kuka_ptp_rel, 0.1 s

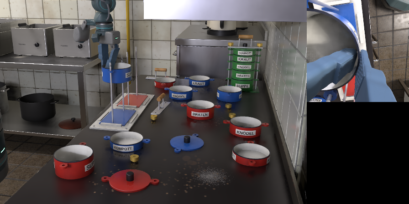R joints -31 25 101 0 54 -29, 489 280 193, 0 0 -100, -87 49 0, 4. Torso joints 19. Base. Camera 843 -1022 505, -13 94 -32, 99 13 0

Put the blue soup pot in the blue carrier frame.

PTP_REL {A1 0.04, A2 1.87, A3 0.92, A4 0.08, A5 -2.69, A6 0.15}
GRIP(0.0)
